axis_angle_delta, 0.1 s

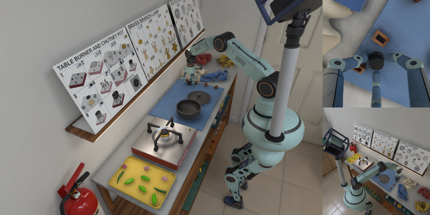R 566 -295 855, 3 0 -100, -9 100 0, 44, tips 0 -29 147, 26 15 147, -26 15 147. Base. Camera 28 1108 1791, 40 -67 -62, -88 -46 -7

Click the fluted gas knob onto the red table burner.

position: 0.0 0.0 -0.3; rotation: -0.10 1.00 0.01 1.3; gripper: 4.3; thumb: 0.0 0.0 0.0; index: -0.1 0.0 0.0; middle: 0.0 0.0 0.0
base: 0.0 0.0 0.0
